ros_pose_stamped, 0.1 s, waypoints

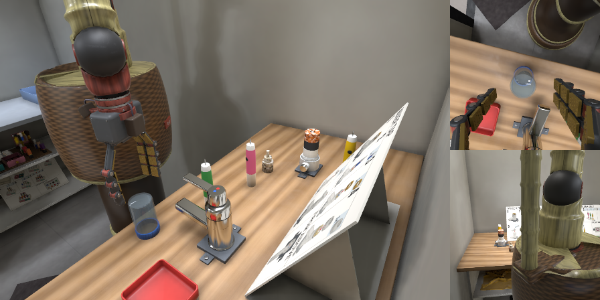R 244 -378 139, 0 0 -100, 25 97 0, 100. Base. Camera 515 -840 477, -13 87 -48, 99 11 -6
pose: {position: {x: 0.2443, y: -0.3779, z: 0.1385}, orientation: {x: -0.127, y: -0.992, z: -0.001, w: 0.002}}
gripper: {position: 0.1001}
base: {forward: 0.0000, left: 0.0000, turn_left: 0.000}

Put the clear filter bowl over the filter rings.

pose: {position: {x: 0.2449, y: -0.3829, z: 0.1285}, orientation: {x: -0.127, y: -0.992, z: -0.001, w: 0.002}}
base: {forward: 0.0003, left: 0.0000, turn_left: 0.000}
